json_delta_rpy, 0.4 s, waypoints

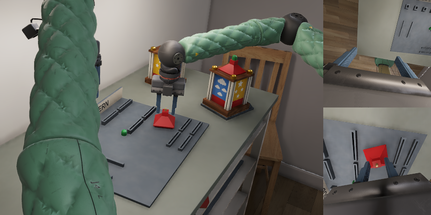R 761 -165 64, 0 0 -100, -89 -45 0, 41. L 687 362 340, 0 0 -100, 0 -100 0, 110. Base. Camera 216 852 709, 42 -77 -48, -85 -52 8

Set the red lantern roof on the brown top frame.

{"right": {"position": {"x": 0.0, "y": 0.0, "z": -6.0}, "rotation": {"roll": 0.2, "pitch": -0.1, "yaw": 0.0}}, "left": {"position": {"x": -0.2, "y": -0.4, "z": 0.3}, "rotation": {"roll": 0.0, "pitch": -0.1, "yaw": 0.0}}}
